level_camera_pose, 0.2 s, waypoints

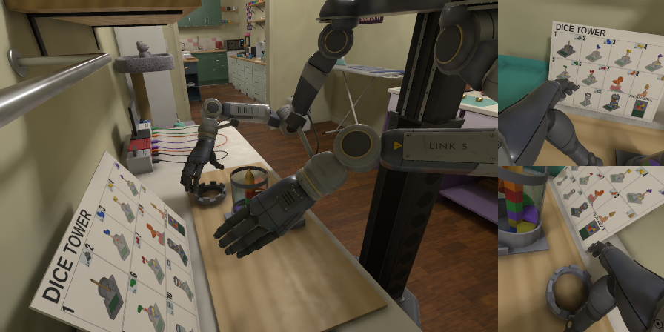R -147 429 734, 13 99 -7, -44 0 -90, 96, tips 15 -34 109, 21 128 109, 4 127 111, -12 127 107, -30 122 87. L -15 321 398, -45 77 46, 71 -1 71, 96, tips 15 24 117, 21 -117 117, 4 -118 119, -13 -118 115, -28 -113 96. Base. Camera 502, -2 46 89, 100 4 0
R463607434513599493456500410096t500500500i500500500m500500500r500500500l500500500 L496580350455577546571499571096t500500500i500500500m500500500r500500500l500500500 B500500500

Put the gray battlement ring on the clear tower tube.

R463612433512599494456500410096t500504504i500495504m500495504r500496504l501498503 Ll500498498
